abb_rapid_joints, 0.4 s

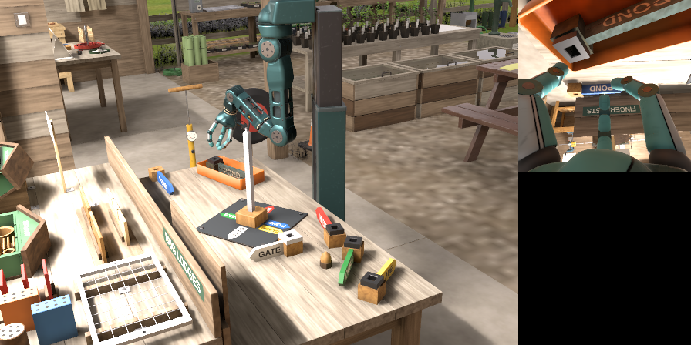R joints 35 -9 139 -11 -99 -115, 343 -127 147, 43 24 -87, 4 96 29, 55, tips 0 -68 153, 17 10 153, -17 10 153. Torso joints 636. Base. Camera 162 2054 892, 0 -93 -38, -100 2 -5
MoveAbsJ [34.5,-9.4,139.0,-10.7,-99.5,-114.6], vmax, fine, tool0;
g_MoveTo 55.2;
Set_thumb [0.0,-67.7,152.5];
Set_index [17.5,10.1,152.6];
Set_middle [-17.2,9.9,152.8];
Set_torso [635.7];
Set_base [0.0,0.0,0.0];

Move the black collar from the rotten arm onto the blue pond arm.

MoveAbsJ [29.5,-5.4,134.4,-13.1,-93.1,-151.1], vmax, fine, tool0;
g_MoveTo 54.7;
Set_thumb [0.0,-67.9,152.7];
Set_index [17.7,9.5,152.6];
Set_middle [-17.1,10.0,152.8];
